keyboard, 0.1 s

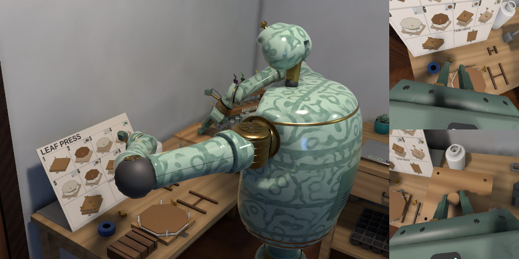R 57 730 1594, -60 79 13, 20 -1 98, 27. L -185 736 1223, -27 80 54, 89 0 46, 22. Base. Camera 1759, 2 42 91, 100 -4 0

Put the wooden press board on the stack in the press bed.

R> x27 B -8 19 0.0
